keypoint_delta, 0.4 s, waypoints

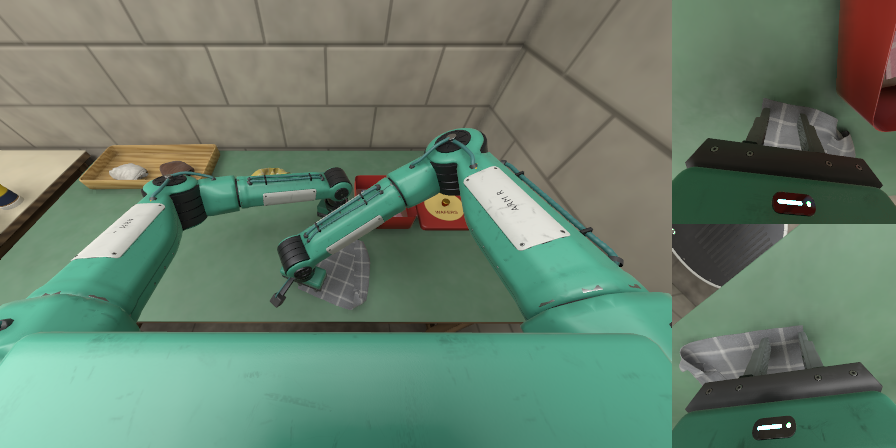R -82 648 239, 2 100 6, -93 0 36, 41. L -1 646 435, -2 100 -5, 93 0 -36, 41. Base. Head 0 54. Camera 664, 0 81 58, 100 0 0

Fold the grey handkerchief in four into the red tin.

R500503500 L500505499 B500500500
